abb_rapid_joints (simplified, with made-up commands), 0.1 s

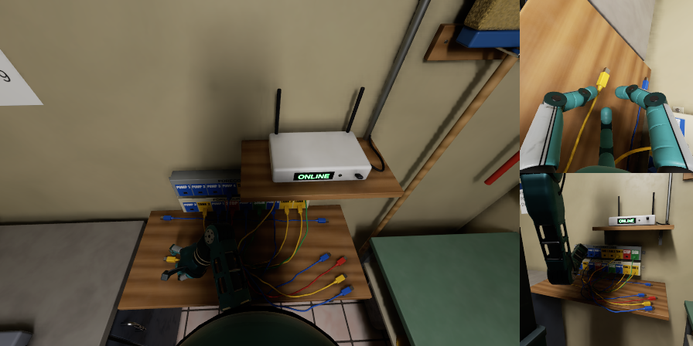R joints -17 7 99 43 -110 16, 420 256 939, 36 64 -68, 92 -13 37, 33, tips 0 -25 153, 21 12 153, -22 12 152. Torso joints 779. Base. Camera 110 -2 1678, 68 -2 -73, -3 -100 0
MoveAbsJ [-17.2,6.9,99.3,42.8,-109.6,15.7], v10, fine, tool0;
g_MoveTo 32.7;
Set_thumb [0.0,-24.6,152.6];
Set_index [21.1,12.2,152.5];
Set_middle [-21.6,12.5,152.1];
Set_torso [779.0];
Set_base [0.0,0.0,0.0];

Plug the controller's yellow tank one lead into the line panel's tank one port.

MoveAbsJ [-19.1,7.9,97.1,42.4,-107.5,16.4], v100, fine, tool0;
Set_thumb [0.0,-24.7,152.6];
Set_index [21.1,12.4,152.5];
Set_middle [-21.8,12.3,152.1];
